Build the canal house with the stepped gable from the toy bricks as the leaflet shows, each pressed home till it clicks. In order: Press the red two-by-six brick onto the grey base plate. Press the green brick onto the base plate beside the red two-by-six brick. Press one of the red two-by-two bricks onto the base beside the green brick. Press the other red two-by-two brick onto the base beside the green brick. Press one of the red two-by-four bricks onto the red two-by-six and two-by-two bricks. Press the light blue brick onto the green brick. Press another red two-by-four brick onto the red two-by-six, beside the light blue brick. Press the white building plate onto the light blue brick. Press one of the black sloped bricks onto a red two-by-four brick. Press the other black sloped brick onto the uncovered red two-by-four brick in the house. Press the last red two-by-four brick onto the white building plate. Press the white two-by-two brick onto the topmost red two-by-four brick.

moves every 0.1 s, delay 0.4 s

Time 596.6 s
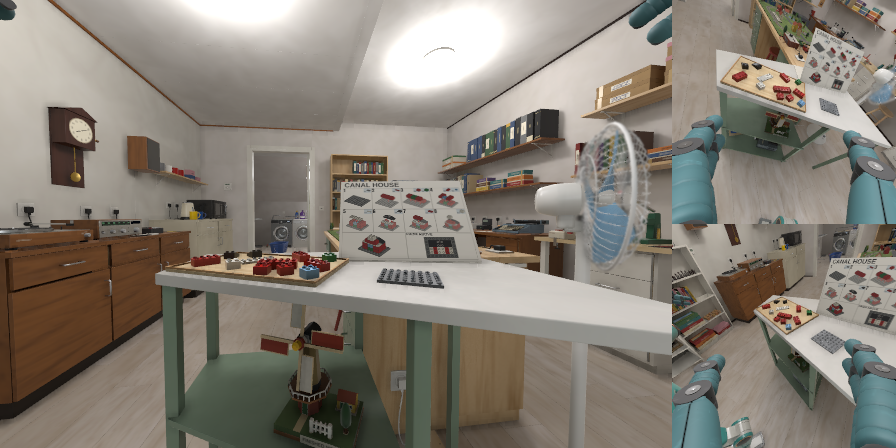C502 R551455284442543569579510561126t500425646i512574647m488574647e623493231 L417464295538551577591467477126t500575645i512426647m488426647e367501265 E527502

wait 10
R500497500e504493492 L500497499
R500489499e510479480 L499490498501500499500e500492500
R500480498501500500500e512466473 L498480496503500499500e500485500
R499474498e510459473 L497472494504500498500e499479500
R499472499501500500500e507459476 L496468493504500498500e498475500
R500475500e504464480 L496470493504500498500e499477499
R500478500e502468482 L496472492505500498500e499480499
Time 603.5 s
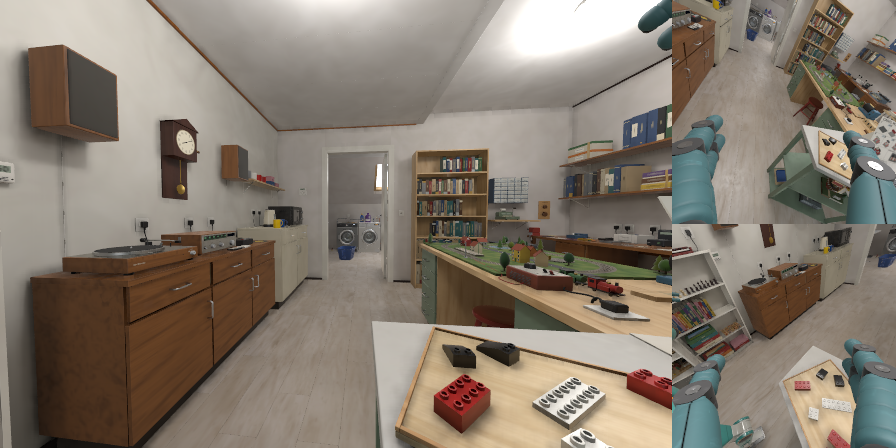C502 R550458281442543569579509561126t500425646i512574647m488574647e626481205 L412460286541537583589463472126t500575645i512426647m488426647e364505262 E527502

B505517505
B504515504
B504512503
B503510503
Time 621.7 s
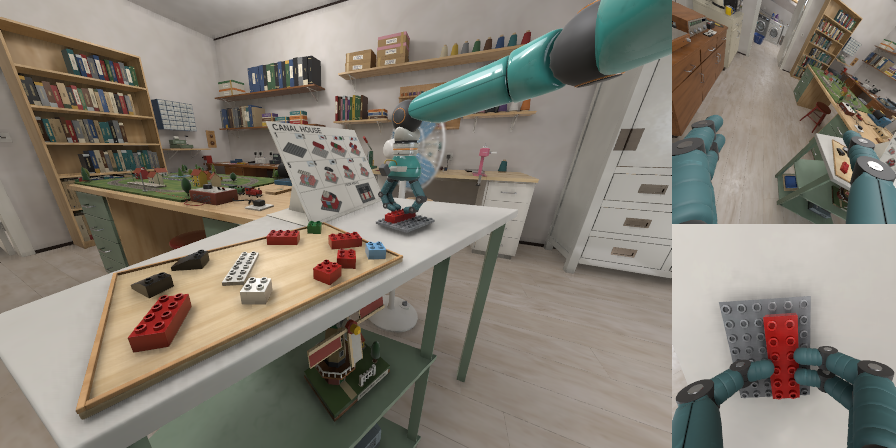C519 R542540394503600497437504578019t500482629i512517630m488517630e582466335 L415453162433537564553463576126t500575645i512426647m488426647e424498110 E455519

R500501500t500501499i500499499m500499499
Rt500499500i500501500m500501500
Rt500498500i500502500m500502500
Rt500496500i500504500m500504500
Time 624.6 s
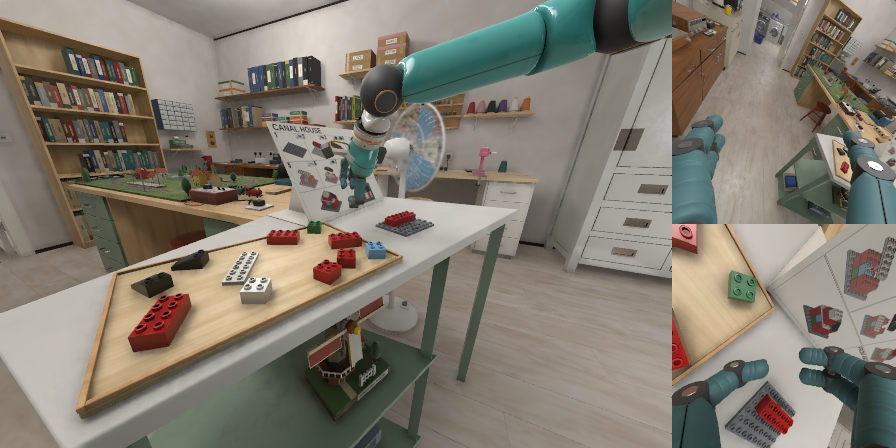C519 R503525381483586549491449586029t500477629i512522630m488522630e582462335 L415453162433537564553463576126t500575645i512426647m488426647e424498110 E455519

R479518495482505493500
R486522497489505495500
R494516498495503497500
hold
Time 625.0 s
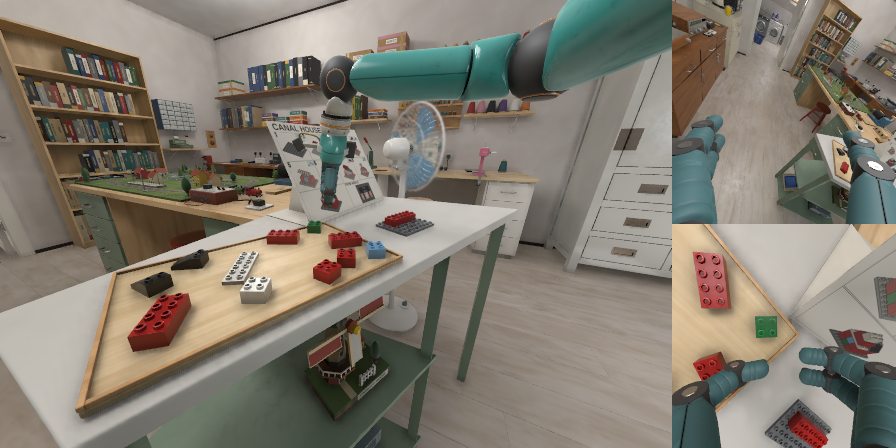C519 R491527377493599515500485599029t500477629i512522630m488522630e562473342 L415453162433537564553464576126t500575645i512426647m488426647e424498110 E455519

hold
hold
R500507501500499500500
R499514501
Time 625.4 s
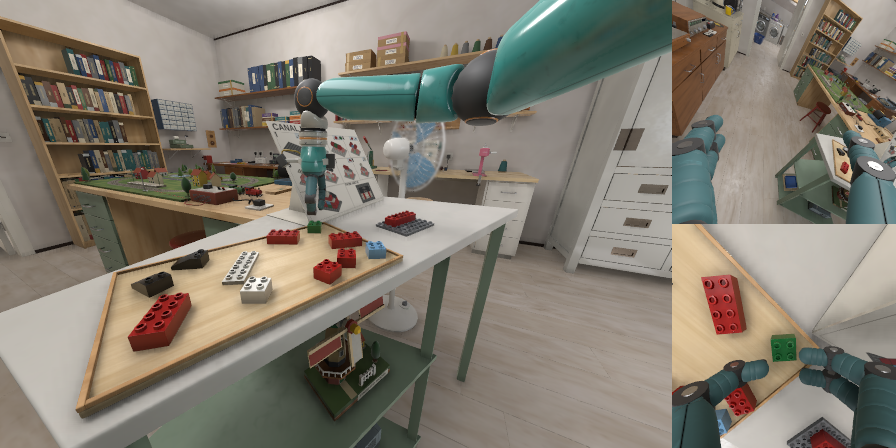C519 R486534376500600500505500600029t500477629i512522630m488522630e553477342 L415453162433537564553464576126t500575645i512426647m488426647e424498110 E455519

R499515501
R500511501
R500508500
R500505500500499500500
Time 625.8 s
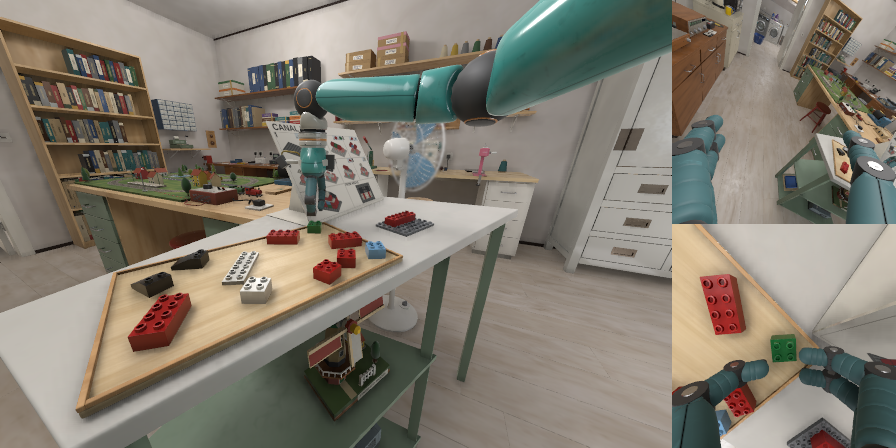C519 R486536376500600500504500600029t500477629i512522630m488522630e553479342 L415453162433537564553463576126t500575645i512426647m488426647e424498110 E455519

hold
hold
Rt500505500i500496500m500496500
Rt500511500i500489500m500489500
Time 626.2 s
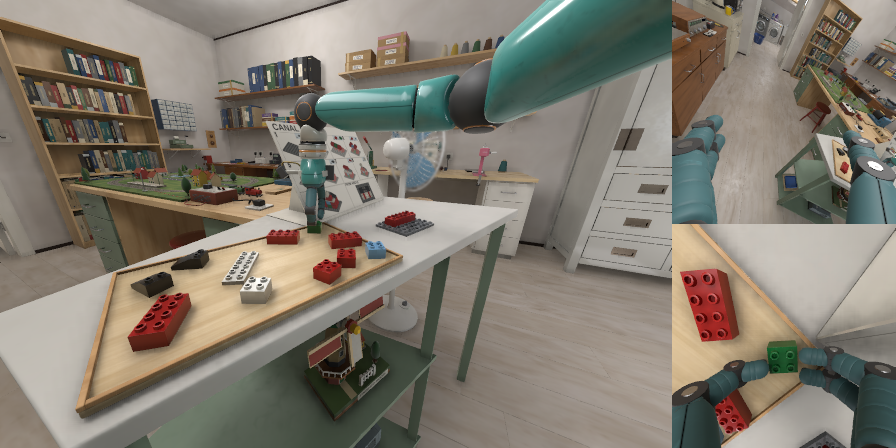C519 R486541376500600500503500600029t500477629i512522630m488522630e553480342 L415453162433537564553463576126t500575645i512426647m488426647e424498110 E455519

R500500500t500503500i500499500m500498500
Rt500500501i500498500m500498500
Rt500501498i500498498m500497498
Rt500505497i500494498m500494498
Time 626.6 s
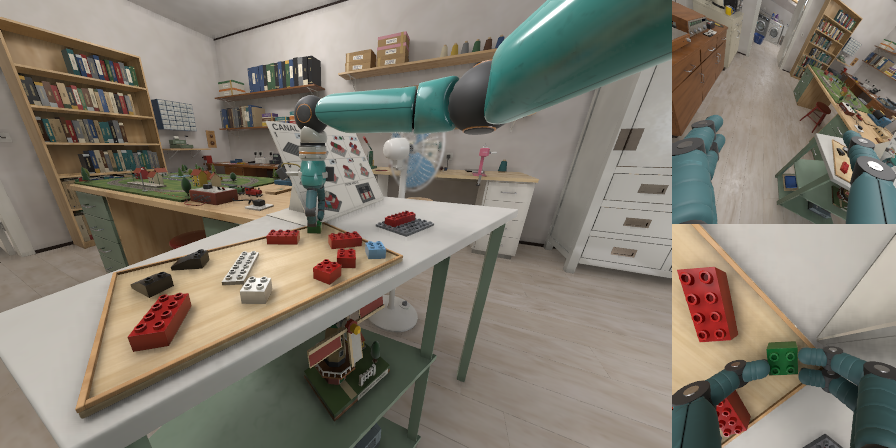C519 R486541376500600500503500600020t500481629i512518630m488519630e553480342 L415453162433537564553463576126t500575645i512426647m488426647e424498110 E455519

Rt500509494i500491496m500491496
Ri500492497
Rt500510494i500491496m500491496
hold
hold
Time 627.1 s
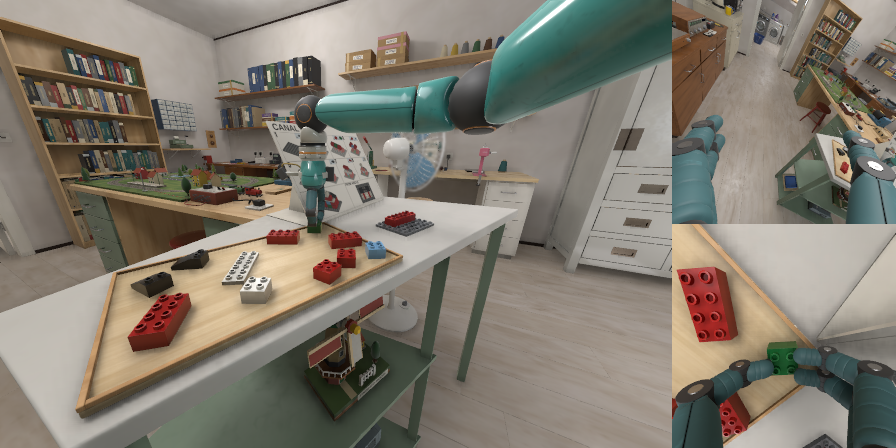C519 R486541376500600500503500600019t500481630i512517630m488517630e553480342 L415453162433537564553463576126t500575645i512426647m488426647e424498110 E455519

R501486500501501500500
R503472500504503502500e510483501
R511468502511505506500
R521475502518507509500
R526484502522508511500
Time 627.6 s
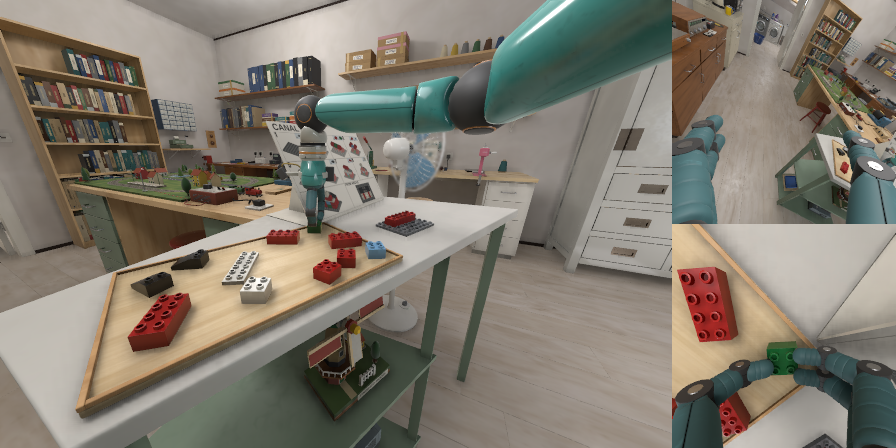C519 R486540376500600500503500600018t500481630i512517630m488517630e553480342 L415453162433537564553463576126t500575645i512426647m488426647e424498110 E455519

R527487502523509512500
R529490502523510512500
R531492503521511511500
R538494505513514509500
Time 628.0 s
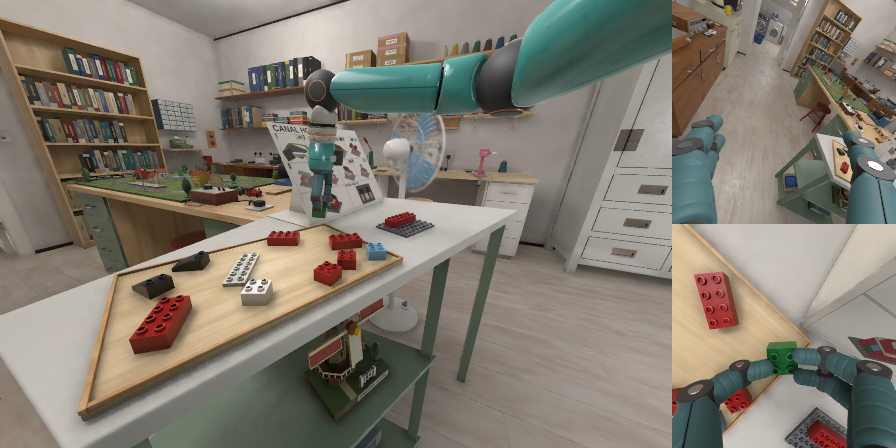C519 R492529377491598520512481597018t500481630i512516630m488516630e571471339 L415453162433537564553464576126t500575645i512426647m488426647e424499111 E455519

R545494507505518508500
R550496509501520507500
R550499510497521505500
R545502510489519503500
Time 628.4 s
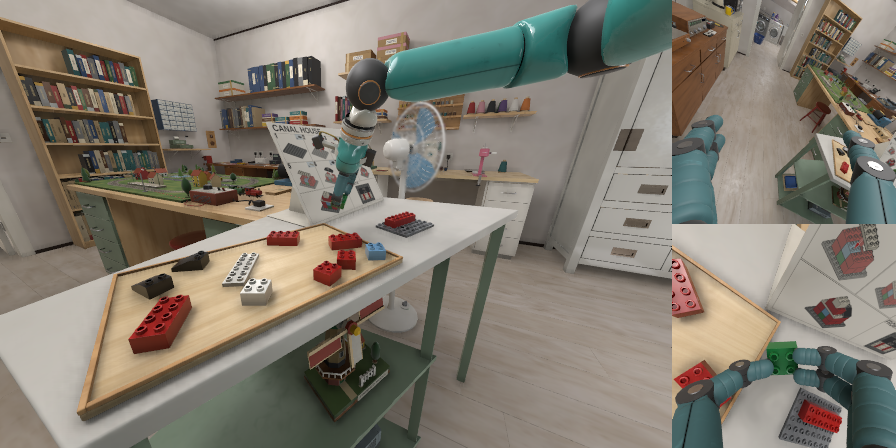C519 R505525379482583552532455583018t500481630i512516630m488516630e588458331 L415453162433537564553463576126t500575645i512426647m488426647e424499111 E455519

R539503510482516501500
R533504510477512499500
R528506508474510499500
R525508507474509499500
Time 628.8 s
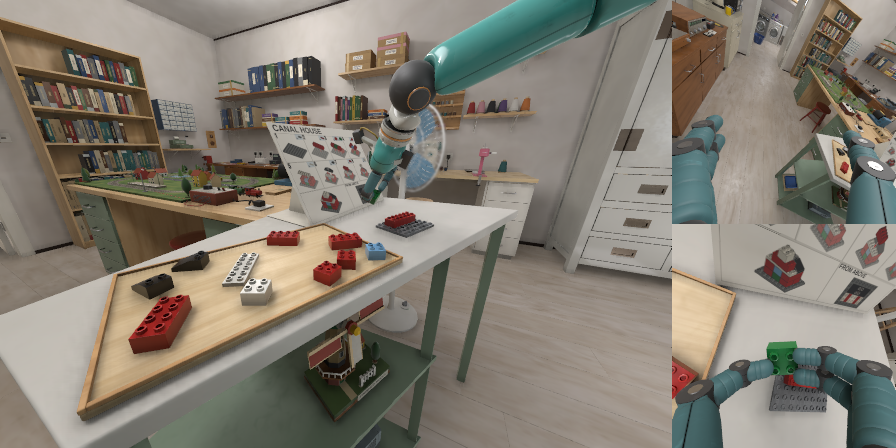C519 R526524383491583555559460570018t500481630i512516630m488516630e593441323 L415453162433537564553463576126t500575645i512426647m488426647e424498111 E455519

R524511507475508500500
R519519505480506500500
R513523503487505500500
R507517501494503500500
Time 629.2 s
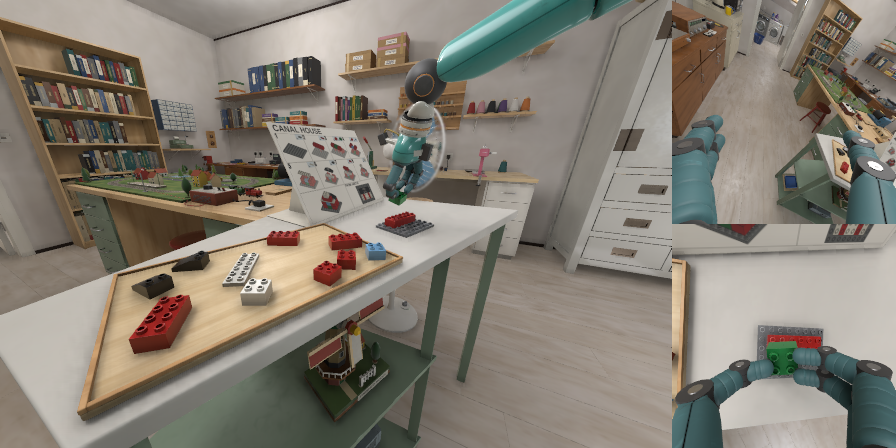C519 R540526386499597525571483568018t500481630i512516630m488516630e593445325 L415453162433537564553463576126t500575645i512426647m488426647e424498110 E455519

R503506500
R501500500500500499500
hold
hold
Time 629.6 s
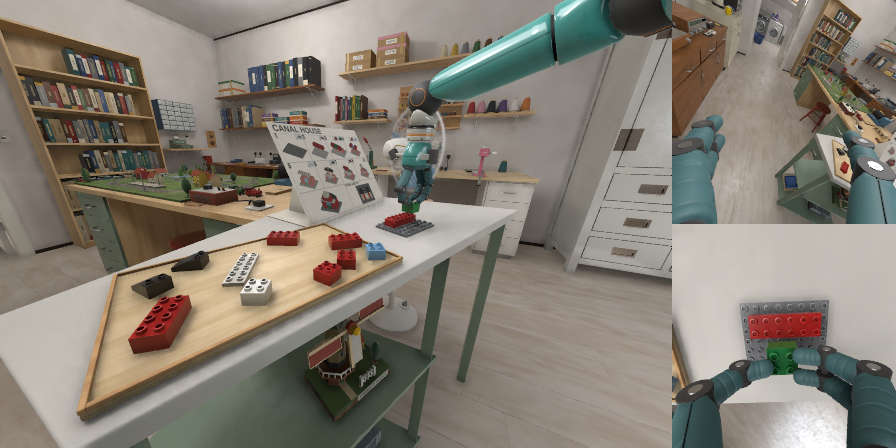C519 R548534387500600499577501564018t500481630i512516630m488516630e590456329 L415453162433537564553463576126t500575645i512426647m488426647e424498110 E455519

R501506500500500501500
R501512500499500502500
R500515501
R499513502
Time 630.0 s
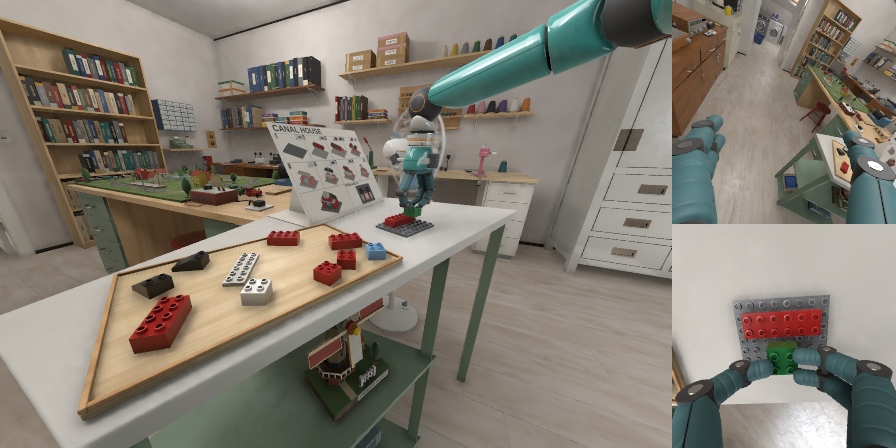C519 R548534387500600498577501563018t500481630i512516630m488516630e590456330 L415453162433537564553463576126t500575645i512426647m488426647e424498110 E455519

R499509501
R499506500
R498503499
R498502498
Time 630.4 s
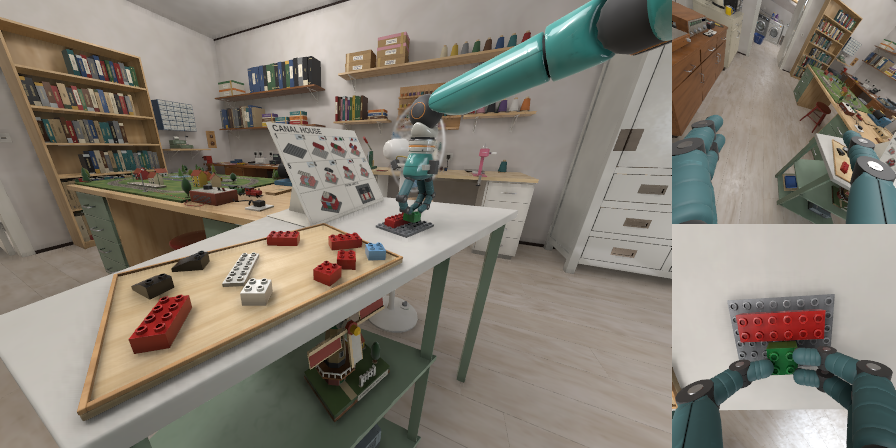C519 R548539388499600497577503563018t500481630i512516630m488516630e590460330 L415453162433537564553464576126t500575645i512426647m488426647e424498110 E455519

R499503500500500501500
R502505502
R502510501
R501514499e498504502
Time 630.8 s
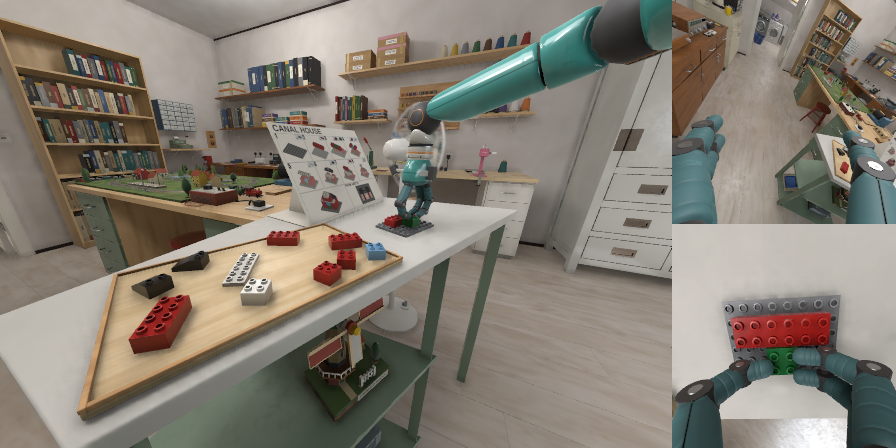C519 R548541388499600498577502563018t500481630i512516630m488516630e590460331 L415453162433537564553463576126t500575645i512426647m488426647e424499111 E455519

R500514499e497502502
R500511499e499503501
hold
hold
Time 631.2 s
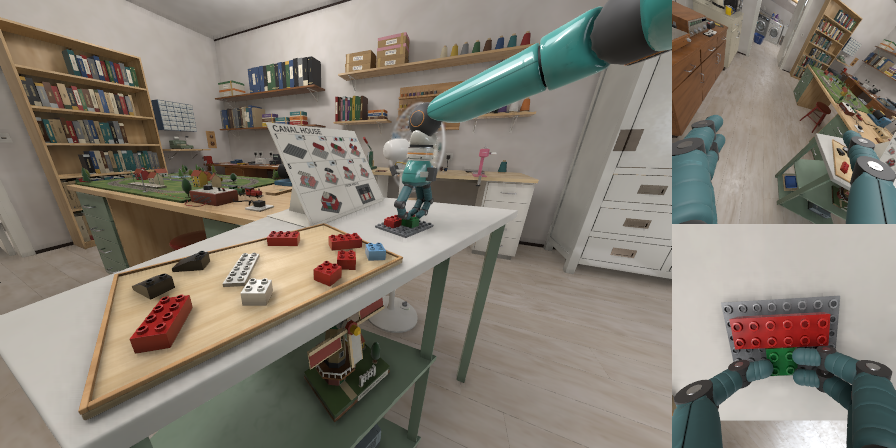C519 R548542388498600498577503563019t500480629i512516630m488516630e590461331 L415454162433537564553463576126t500575645i512426647m488426647e425499111 E455519

R500506500
R500502500t500508496i500494498m500494498
R500500500t500503499i500498500m500498500
R500498500t500499500i500501500m500501500
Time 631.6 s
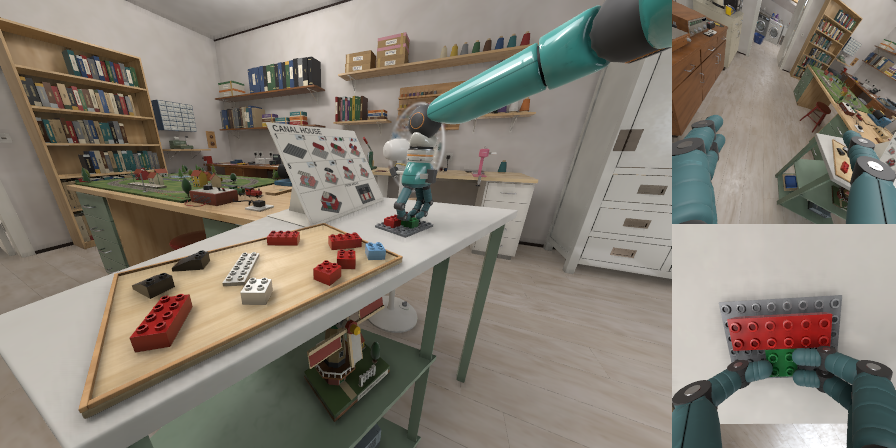C519 R548542388498600498577503563019t500480629i512516629m488516629e590460331 L415453162433537564553463576126t500575645i512426647m488426647e424498111 E455519

Rt500498500i500502500m500502500
Rt500496500i500504500m500504500
Rt500498500i500504500m500504500
Rt500499500i500504501m500504501
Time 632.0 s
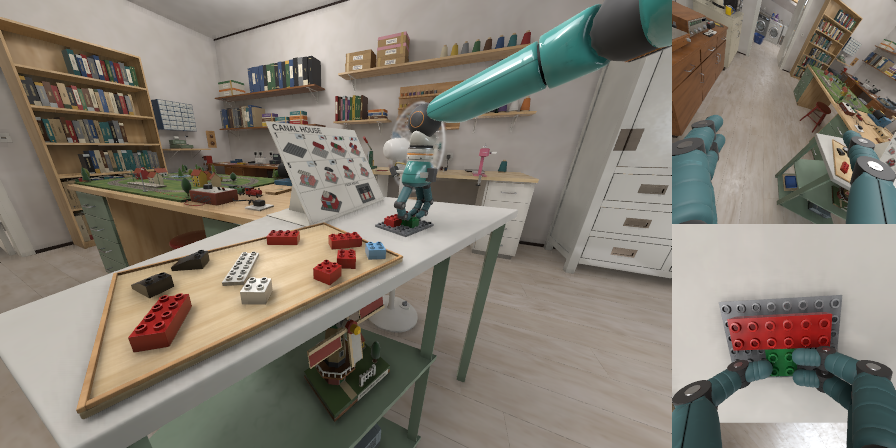C519 R548542388498600498577503563019t500480629i512516629m488516629e590460331 L415453162433537564553463576126t500575645i512426647m488426647e424498110 E455519

hold
hold
R498485498503499500500t500499500i500502500m500502500
R495471494507497499500i500502500
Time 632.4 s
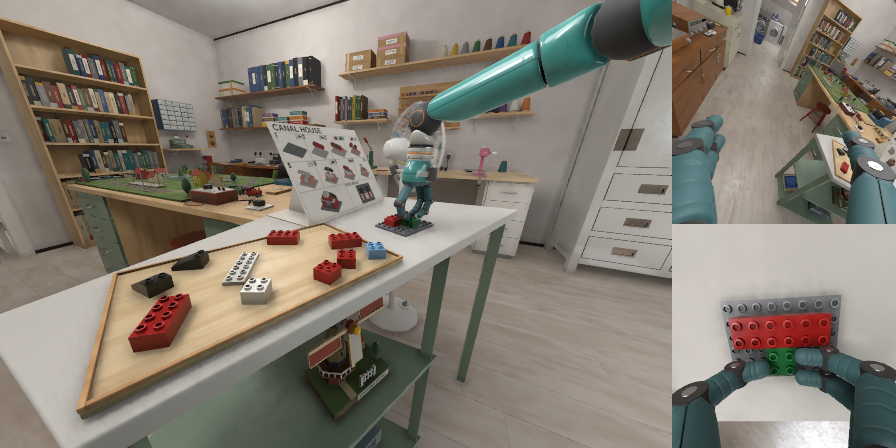C519 R548542388498600498577503563025t500477629i512519629m488519630e590459331 L415453162433537564553463576126t500575645i512426647m488426647e424498110 E455519

R491470487515495499500m500501500
R486478480522493499500
R483485476526492499500
R481490474526491499500
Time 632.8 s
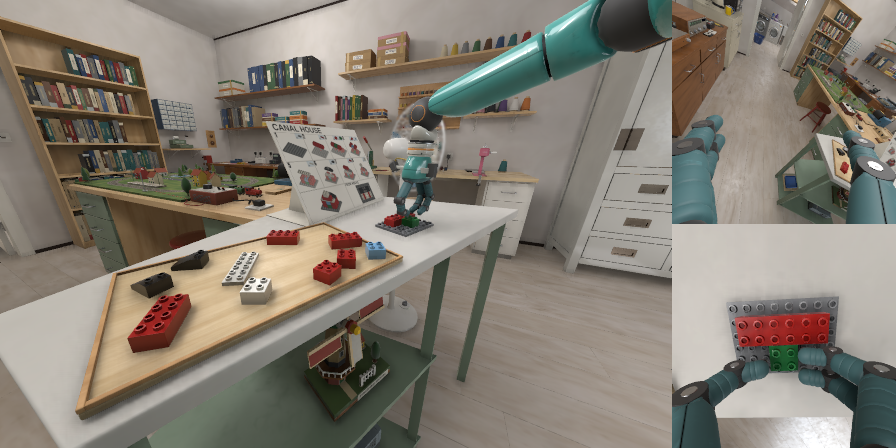C519 R547535387498600503576499565029t500476629i512522630m488522630e591454329 L415453162433537564553464576126t500575645i512426647m488426647e424498110 E455519

R477493469524489499500
R472494465521486498500
R467494462511483497500
R465494461500481496500
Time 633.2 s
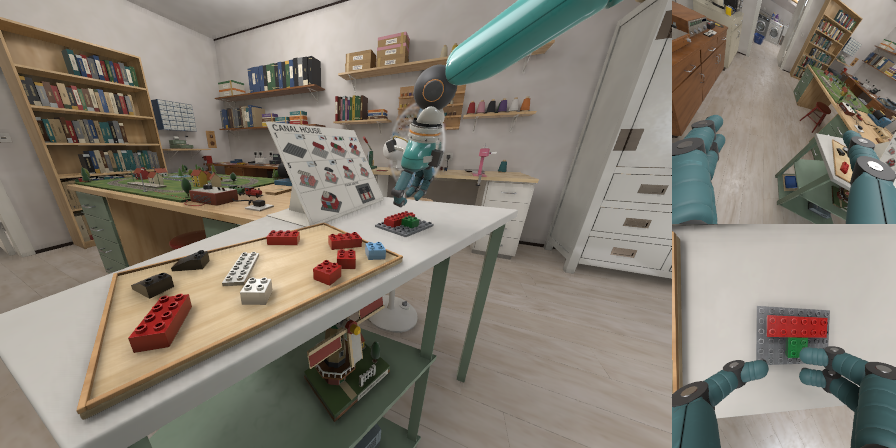C519 R540528378498592538568473568029t500476629i512523630m488522630e593434320 L415453162433537564553463576126t500575645i512426647m488426647e424498110 E455519

R465497462491480494500
R467500464485481492500
R470503468480483492500
R472504471477485491500e491552526
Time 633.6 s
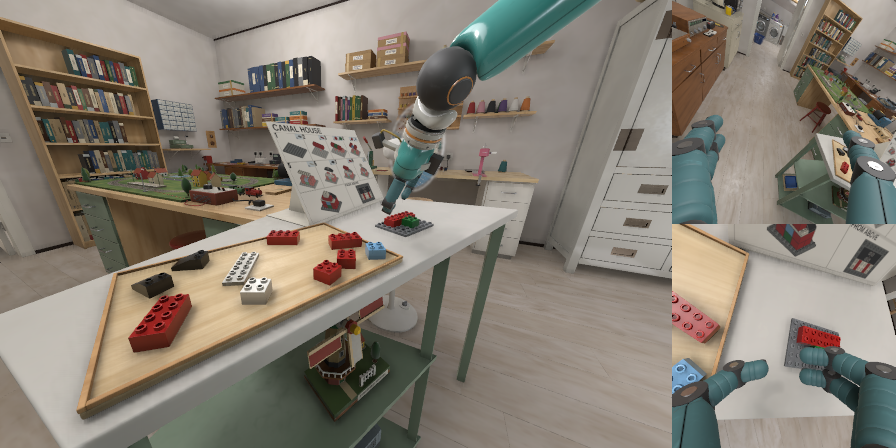C519 R525525360489586550545459579029t500476629i512523630m488522630e593433319 L415453162433537564553464576126t500575645i512426647m488426647e424498110 E455519

R472507471477487491500e478559529
R471510470479487491500
R477518475485490492500
R484523483492493495500
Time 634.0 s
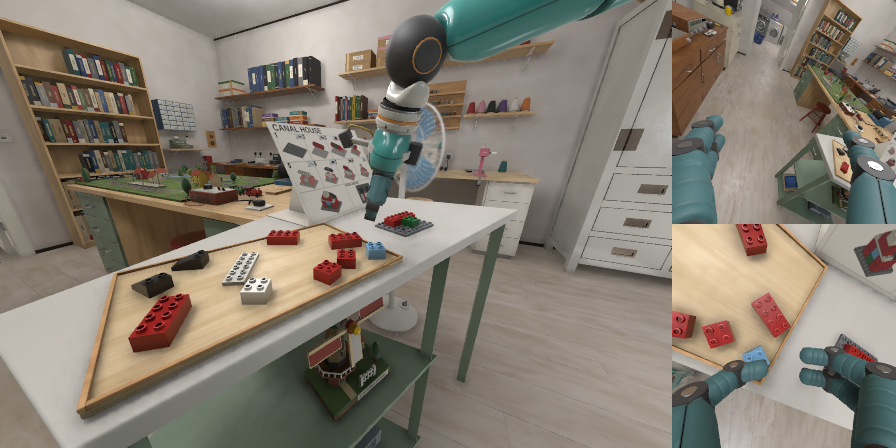C519 R514526348491596525523478595029t500476629i512523630m488522630e591450328 L415453162433537564553463576126t500575645i512426647m488426647e424498110 E455519

R492518491497496498500
R498508497
R500502500500500500500
hold
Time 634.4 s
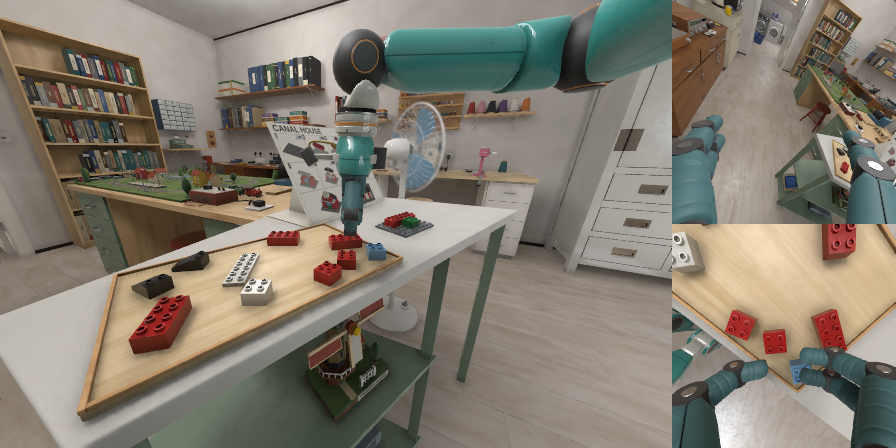C519 R504533337500600501506499600029t500476629i512523630m488522630e579471336 L415453162433537564553463576126t500575645i512426647m488426647e425499110 E455519

hold
R501505500
R501512500499500499500
R501514500
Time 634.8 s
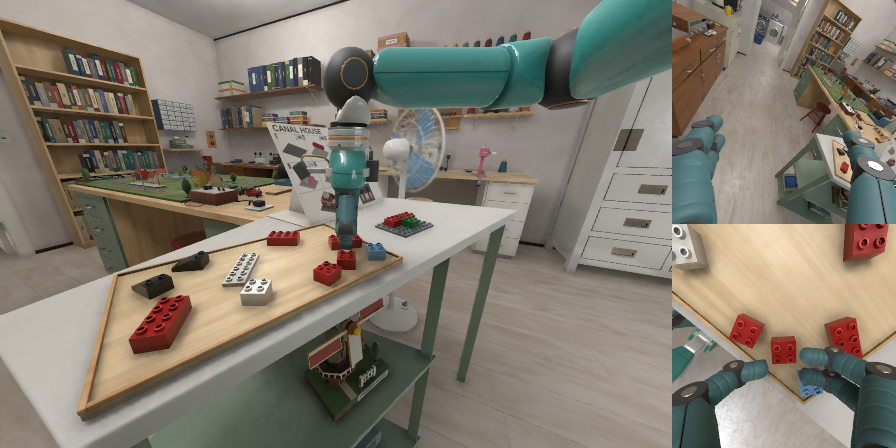C519 R503535336500600500505500600029t500476629i512523630m488522630e578473337 L415453162433537564553463576126t500575645i512426647m488426647e424499110 E455519

R500511500
R500507500
R500505500
hold
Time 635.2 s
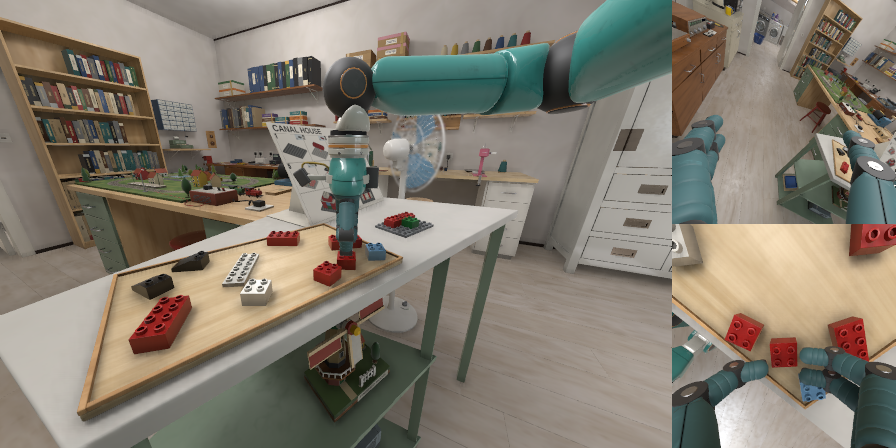C519 R504539336501600499505501600029t500476629i512523630m488522630e577475337 L415453162433537564553464576126t500575645i512426647m488426647e424499110 E455519

hold
Rt500503500i500498500m500498500
Rt500511500i500489500m500490500
Rt500502500i500499500m500499500
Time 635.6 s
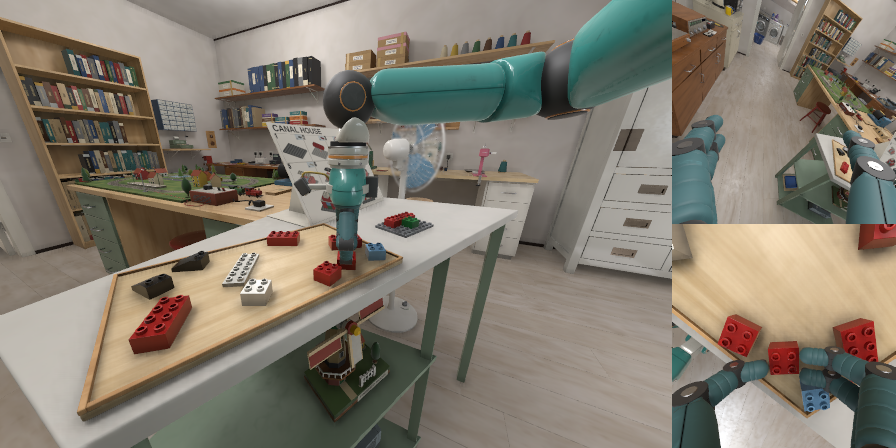C519 R504541336501600499505500600029t500476629i512523630m488522630e577476337 L415453162433537564553463576126t500575645i512426647m488426647e424499110 E455519

Ri500499500m500499500
Rt500499499i500498499m500499499
Rt500504498i500494498m500494498
Rt500501500i500499500m500499500
Rt500499501m500499501
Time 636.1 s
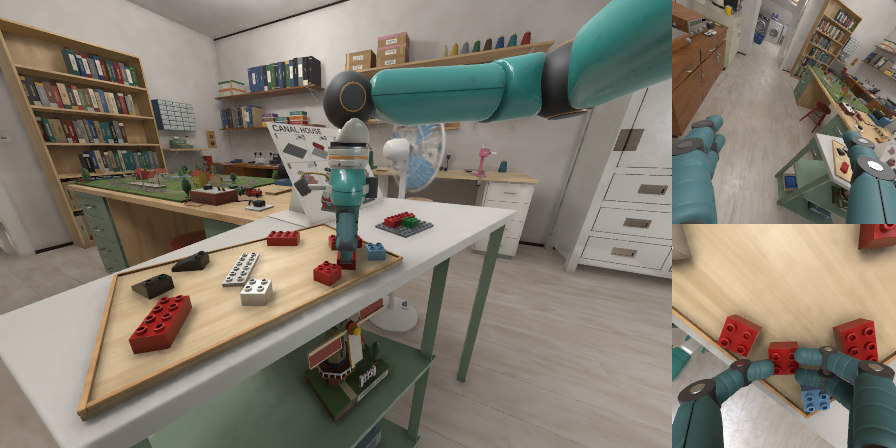C519 R504541336501600500505500600022t500480629i512519630m488519630e578476337 L415453162433537564553463576126t500575645i512426647m488426647e424499110 E455519

Rt500503499i500498499m500498499
Rt500507497i500494498m500495498
Rt500510495i500492496m500492496
Rt500510495i500492497
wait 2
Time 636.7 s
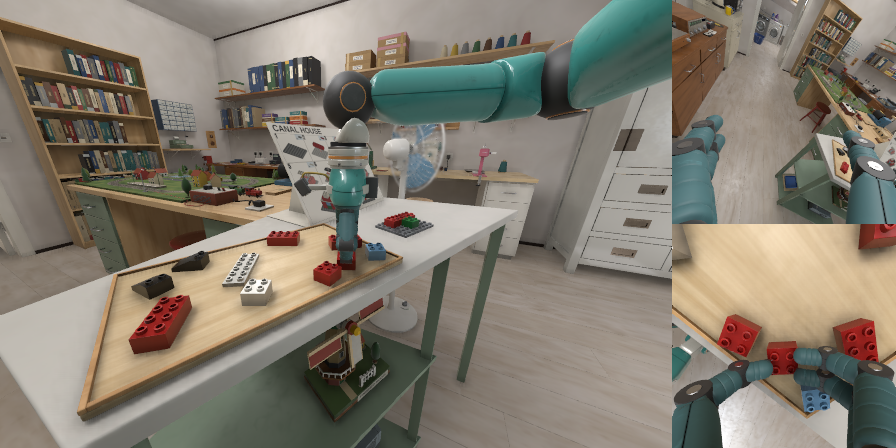C519 R504541336501600500505500600019t500481629i512517630m488517630e578476337 L415453162433537564553463576126t500575645i512426647m488426647e424499110 E455519

R501486501501499500500
R503471503502498501500i500491496
R510466511508495504500
R518471520515491506500
R523480525521489506500
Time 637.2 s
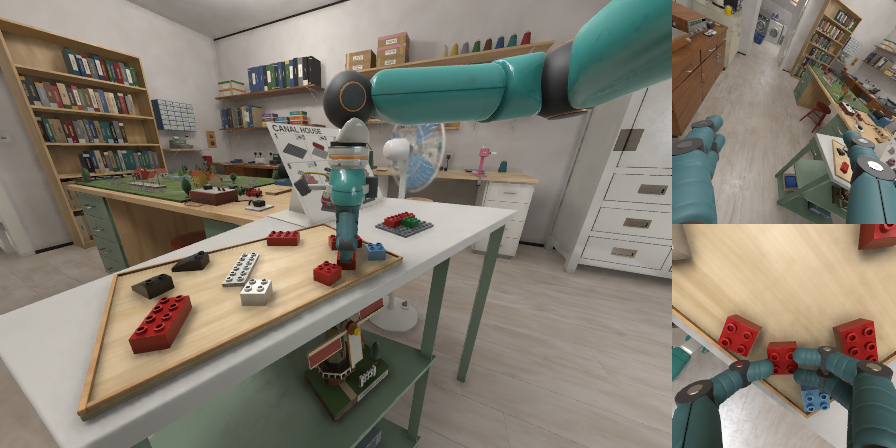C519 R504539336501600500504500600018t500481629i512517630m488517630e578475337 L415453162433537564553464576126t500575645i512426647m488426647e424499110 E455519

R524486526523488505500
R526491527522486501500
R527493531521485496500
R529496533520485492500
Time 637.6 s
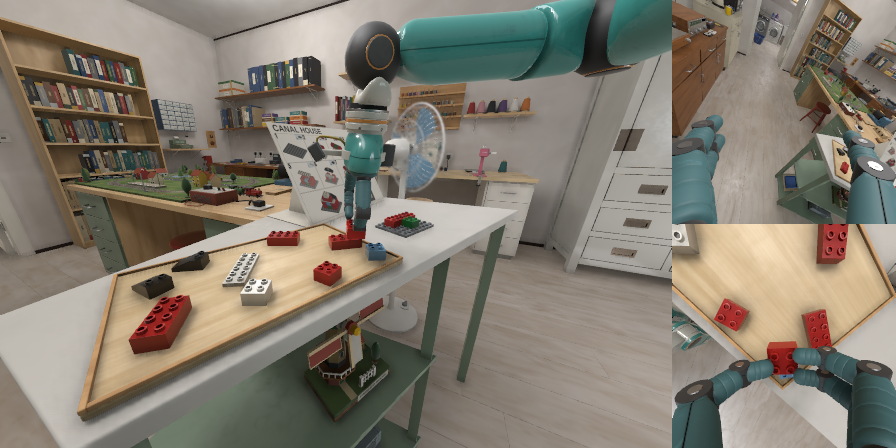C519 R511526345491597524492475597018t500481630i512516630m488516630e588457331 L415453162433537564553464576126t500575645i512426647m488426647e424499110 E455519

R529499534516485490500
R529502535505485488500
R527503535493487486500
R523503532483490488500
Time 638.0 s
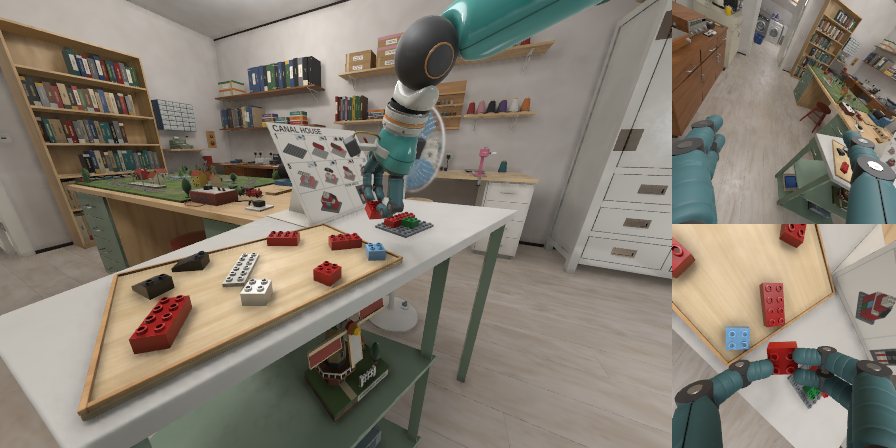C519 R522524358489588547472452583018t500481630i512516630m488516630e593436321 L415453162433537564553463576126t500575645i512426647m488426647e424499111 E455519

R518504527478492491500
R516508524475492493500
R515512521474492494500
R513518517478493497500
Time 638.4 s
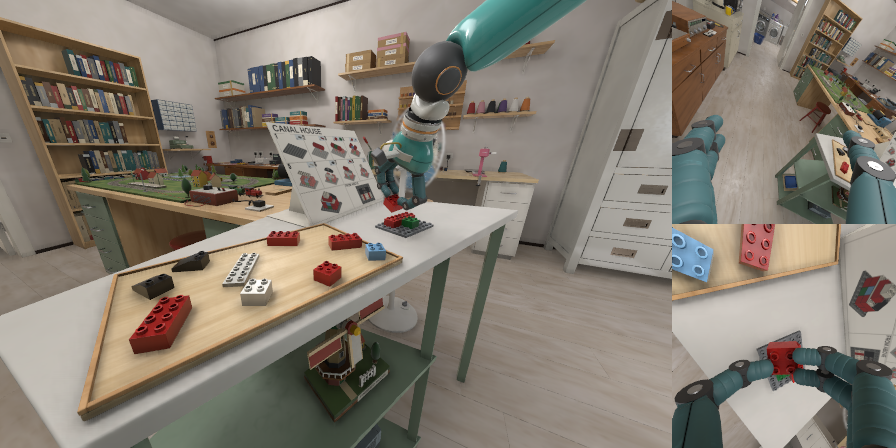C519 R534525372496592539449464578018t500481630i512516630m488516630e592432319 L415453162433537564553463576126t500575645i512426647m488426647e424499111 E455519

R509524512485494498500
R505517506493497499500
R502507502498499499500
hold
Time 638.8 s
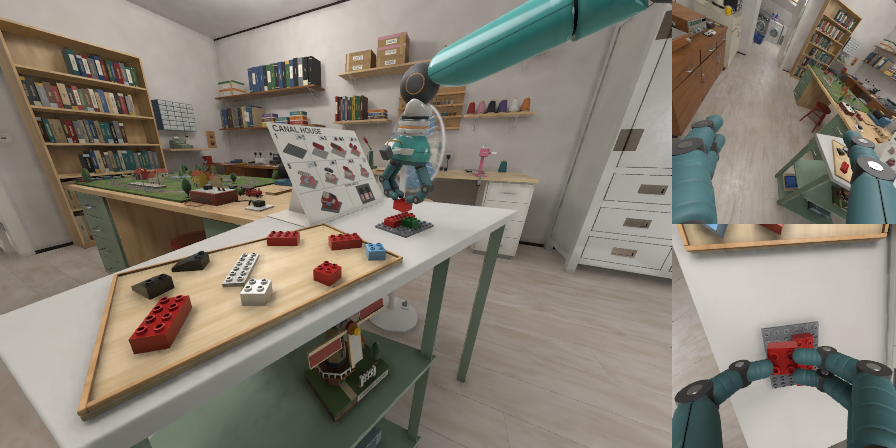C519 R540530380501600504439497579018t500481630i512516630m488516630e592453328 L415453162433537564553463576126t500575645i512426647m488426647e424499110 E455519

hold
R500505501
R499511501t500511494m500492497e498503502
R499513502
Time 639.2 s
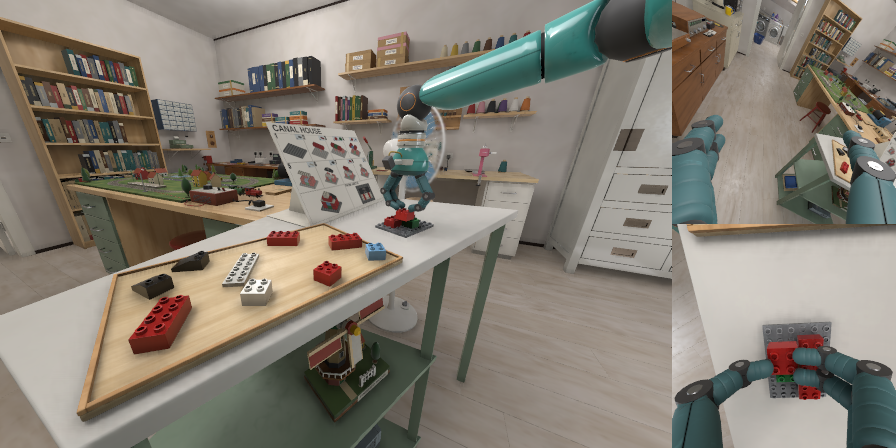C519 R541535382502600497436503577018t500481630i512516630m488516630e590460330 L415453162433537564553463576126t500575645i512426647m488426647e424499111 E455519

R500511503
R501509502
R501507501
R500505500
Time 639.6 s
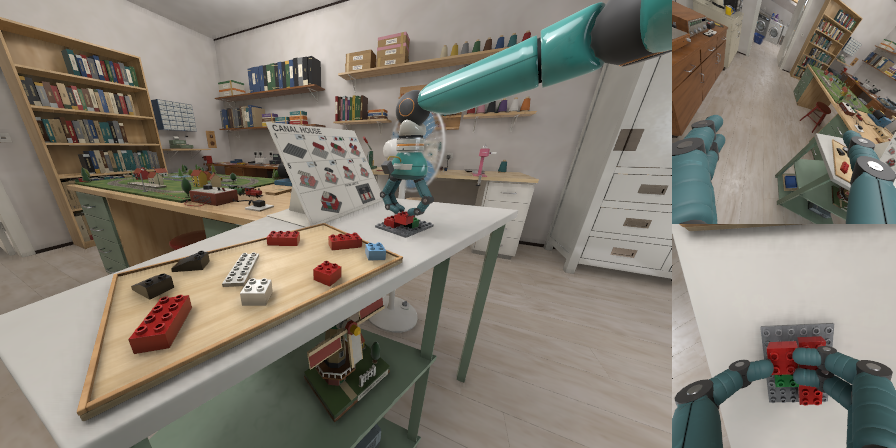C519 R541538382502600497436503577018t500481630i512517630m488516631e589461331 L415453162433537564553463576126t500575645i512426647m488426647e424498110 E455519

R500505500
R500509500
R500514499
hold
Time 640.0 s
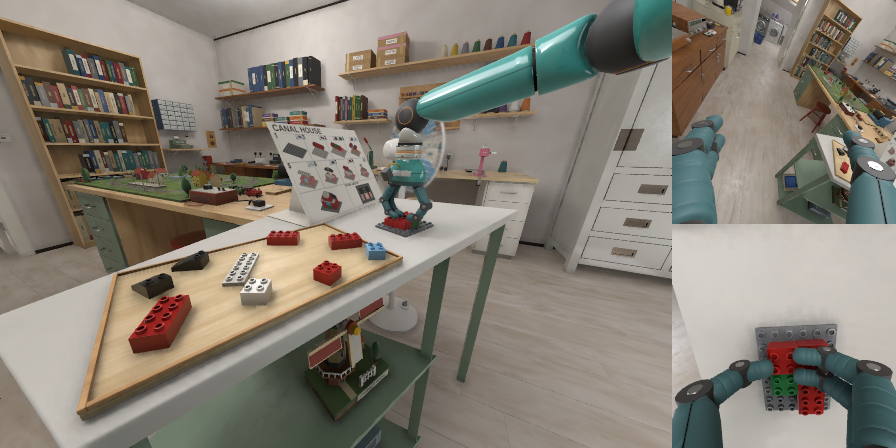C519 R541541383502600497436503577018t500481630i512517630m488517631e589463331 L415453162433537564553463576126t500575645i512426647m488426647e424498111 E455519

R500513499
hold
hold
R500506499t500506498i500496499m500496499
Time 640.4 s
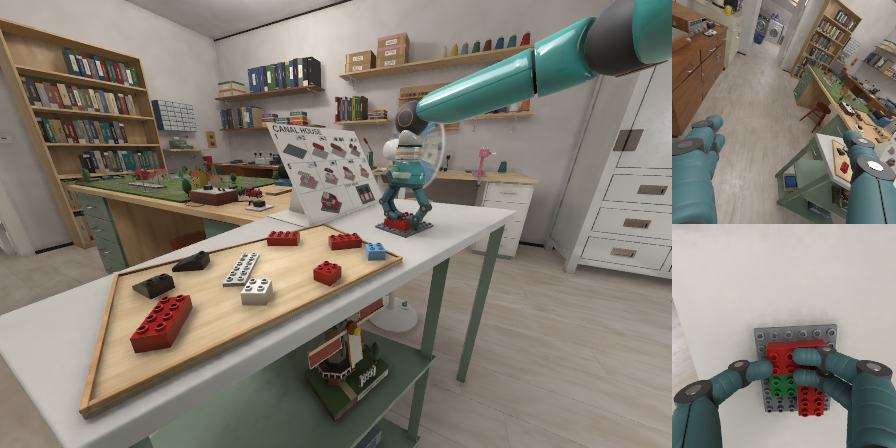C519 R541542383501600499436502577019t500480629i512516629m488516629e589464332 L415454162433537564553463576126t500575645i512426647m488426647e424499111 E455519

R500500499t500501500i500500501m500500501
R500499500t500498500i500502500m500502500
R500498500
R501495499
R502492497i500502501m500502501
R505494493i500502501m500502501
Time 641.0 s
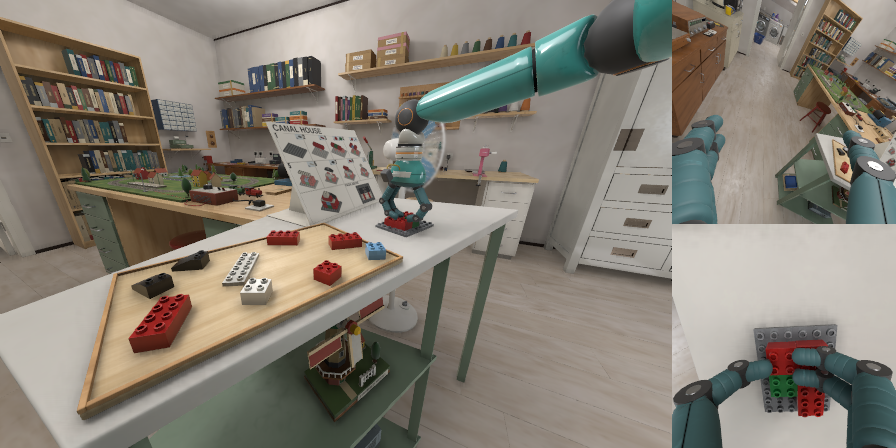C519 R541541383502600497436503577019t500480629i512516630m488516630e589463331 L415453162433537564553464576126t500575645i512426647m488426647e424498110 E455519

R508499490
R506505493t500501500
R503508498m500501500
R501510500i500501500
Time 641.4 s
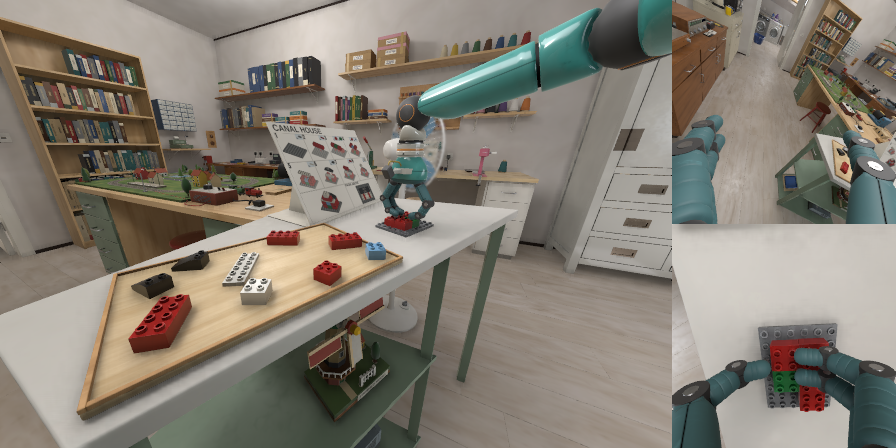C519 R542539381502600497436503577023t500478629i512518630m488518630e590460330 L415453162433537564553463576126t500575645i512426647m488426647e424498110 E455519

R500510500
R501511499i500502501m500502501
R501512499i500503502m500503502
R501512498i500503503m500503503
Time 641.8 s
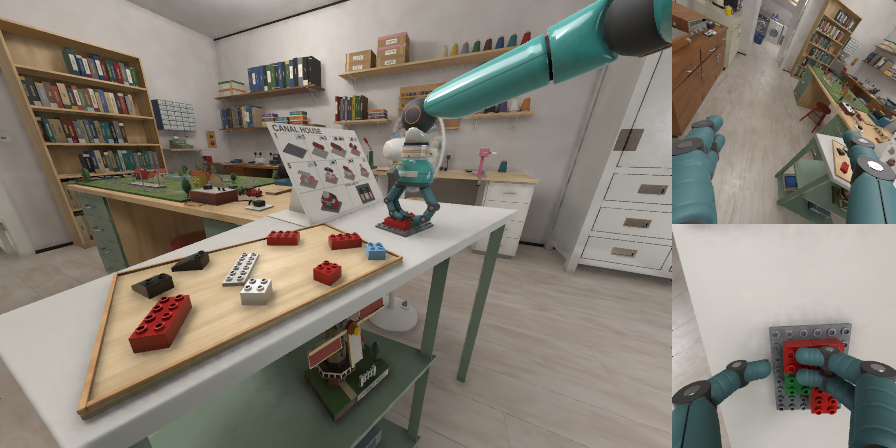C519 R544541380501600498436503577022t500479629i512519629m488519629e592459329 L415453162433537564553463576126t500575645i512426647m488426647e424498110 E455519

Ri500504504m500504504
R502510498i500505506m500505506
Ri500506506m500506506
R502509498i500507506m500507506
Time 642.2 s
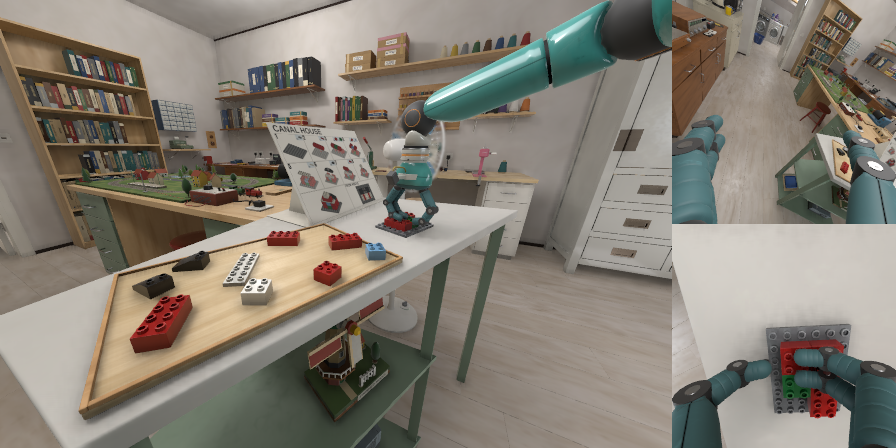C519 R543542380501600499436501577021t500479629i512517627m488517627e592460330 L415453162433537564553463576126t500575645i512426647m488426647e424499111 E455519

R501502498i500507506m500507506
R501492498t500497500i500511506m500511506
R497481496502499500500i500510505m500510505
R494472493507499500500i500504501m500505501
R488473485514498500500i500498497m500498497
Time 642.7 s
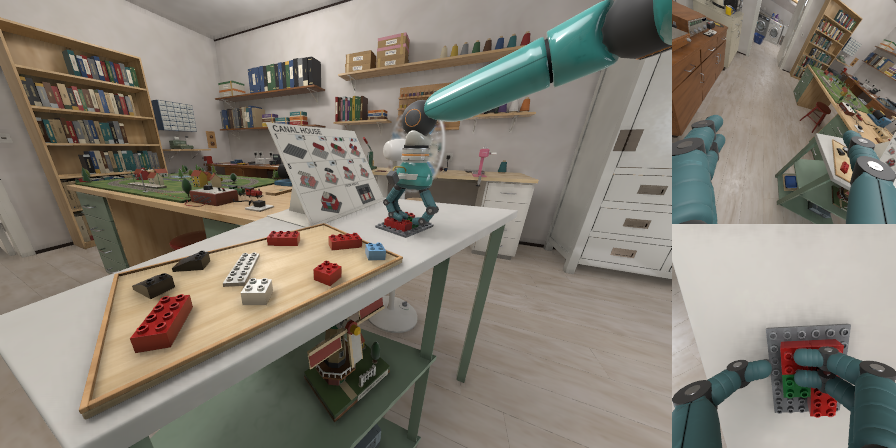C519 R544542380501600499436501577022t500479629i512518629m488518629e592459330 L415453162433537564553463576126t500575645i512426647m488426647e424499111 E455519

R483480478521498501500i500496496m500496496
R481487474525497503500m500496497
R480492472525496504500i500498499m500498499
R475494468521495505500
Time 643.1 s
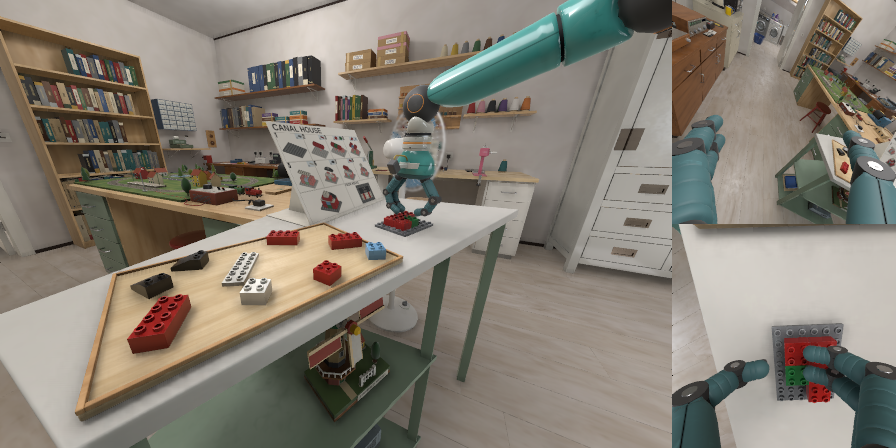C519 R542533378501600506435496576033t500477629i512527634m488527634e593446325 L415453162433537564553463576126t500575645i512426647m488426647e424498110 E455519

R471494465515494505500
R467494463503493504500
R465496462490493501500
R464498462484493499500
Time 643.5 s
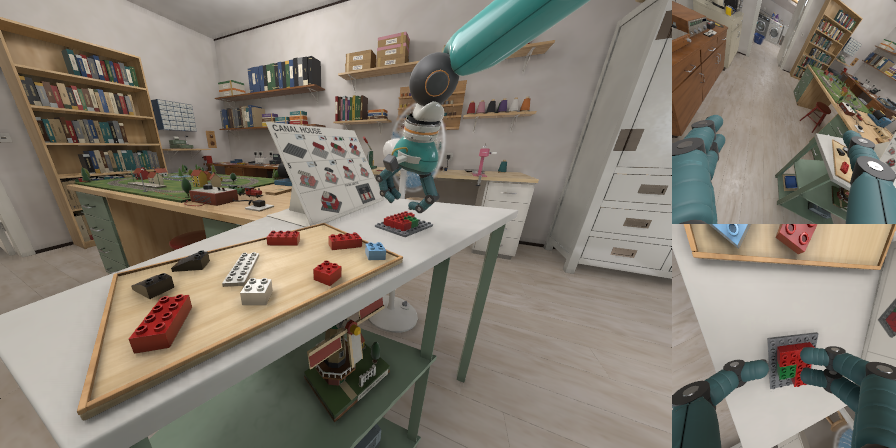C519 R534527367496591541432468566030t500476629i512523630m488523631e591430319 L415453162433537564553463576126t500575645i512426647m488426647e424498110 E455519

R464501462483493497500e497574530
R465504463482494495500e481582532 Le500500500
R465506464481494493500
R467510465482495492500
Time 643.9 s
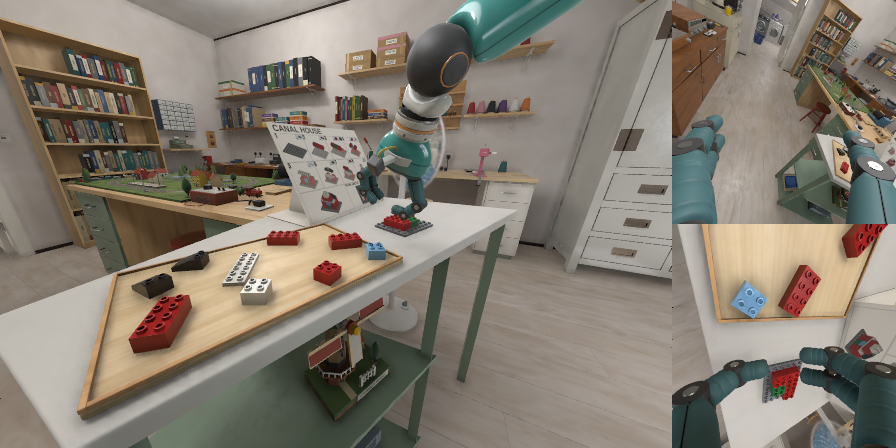C519 R519525351489591539427465559029t500476629i512523630m488523631e593442324 L415453162433537564553463576126t500575645i512426647m488426647e424498111 E455519

R469511468486496493500
R478519476491497494500
R487523485495498497500
R495516493498499499500
